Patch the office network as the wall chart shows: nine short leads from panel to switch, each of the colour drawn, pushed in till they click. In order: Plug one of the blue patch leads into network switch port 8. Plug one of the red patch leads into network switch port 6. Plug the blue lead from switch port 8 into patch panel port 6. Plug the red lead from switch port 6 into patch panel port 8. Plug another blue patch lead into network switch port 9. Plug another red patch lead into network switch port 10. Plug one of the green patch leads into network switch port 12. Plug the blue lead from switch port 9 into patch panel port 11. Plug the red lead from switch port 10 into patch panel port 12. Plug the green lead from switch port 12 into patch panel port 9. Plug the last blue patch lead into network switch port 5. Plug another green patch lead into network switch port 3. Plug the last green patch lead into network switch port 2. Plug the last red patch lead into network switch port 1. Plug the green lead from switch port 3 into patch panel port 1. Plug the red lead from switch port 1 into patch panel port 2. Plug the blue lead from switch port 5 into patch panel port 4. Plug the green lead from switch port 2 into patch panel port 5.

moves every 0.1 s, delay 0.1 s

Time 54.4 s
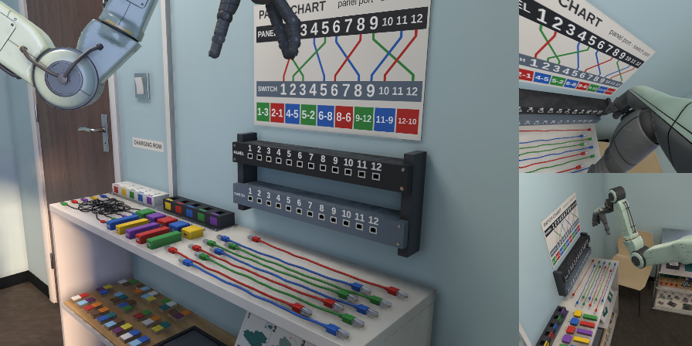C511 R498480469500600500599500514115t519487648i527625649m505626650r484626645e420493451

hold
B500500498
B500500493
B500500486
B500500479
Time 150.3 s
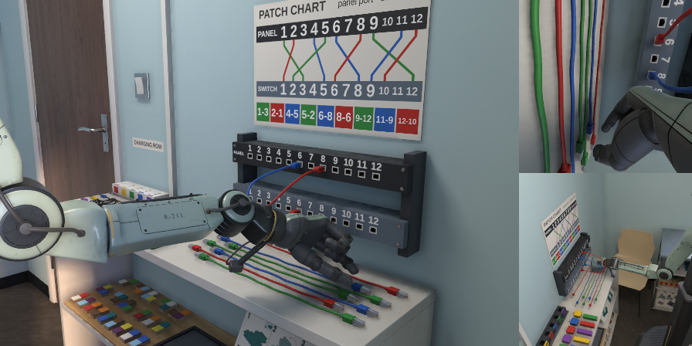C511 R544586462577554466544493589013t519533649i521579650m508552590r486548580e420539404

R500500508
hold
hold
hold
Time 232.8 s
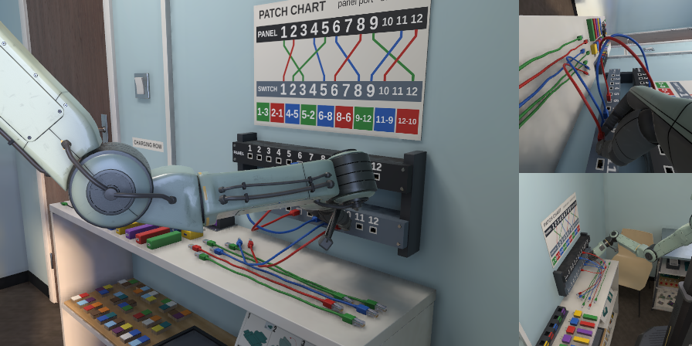C511 R542566475551564557435485574001t517541648i522569649m509554575r487551567e452527399

hold
hold
hold
hold
R498500498
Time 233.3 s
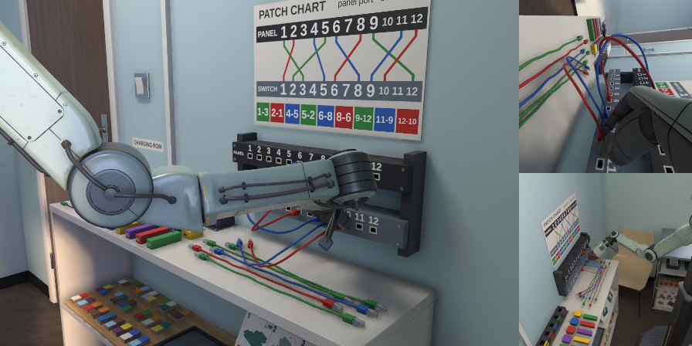C511 R542566475551564557435485574001t517541648i522569649m509554575r487551567e452527399

R495500495
R494500494
R495499494
R496500496t504512496
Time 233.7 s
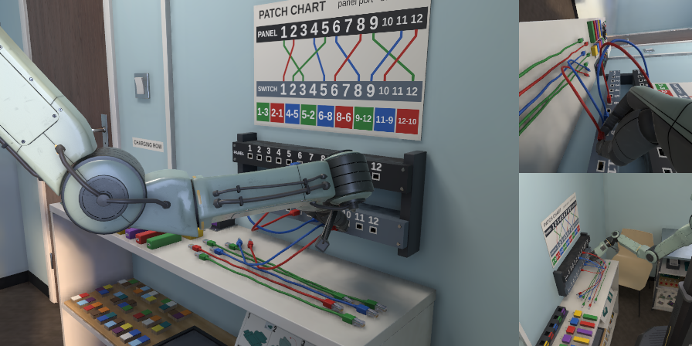C511 R539566473551564557435485575001t517541648i522569649m509554575r487551567e450529398

hold
hold
hold
hold
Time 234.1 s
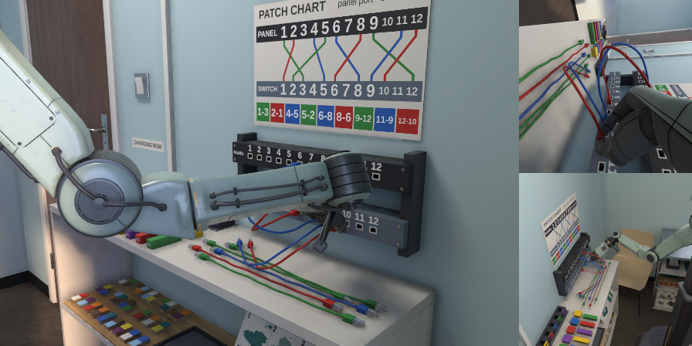C511 R539566473551564557435485574001t518541648i522569649m509554575r487551567e449530397

hold
hold
hold
hold
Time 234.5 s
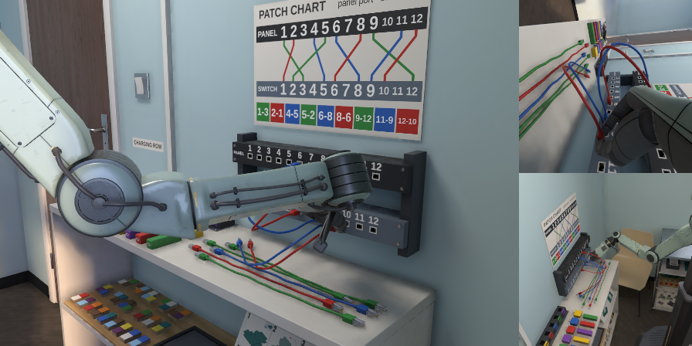C511 R539566473551564557435485574001t519541648i522569649m509554575r487551567e449530397

hold
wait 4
Rt501512496
hold
hold
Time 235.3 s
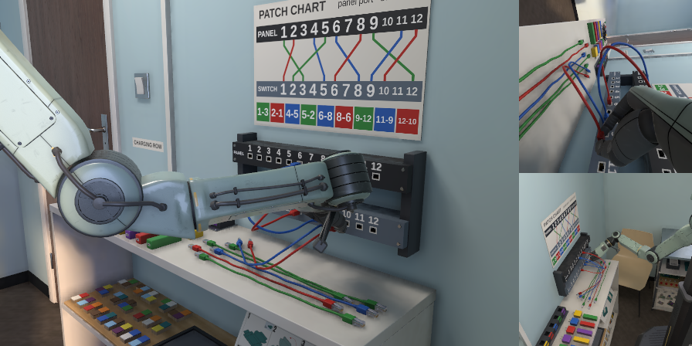C511 R539566473551564557435485574001t518541648i522569650m509554575r487551567e449530397

hold
hold
hold
hold
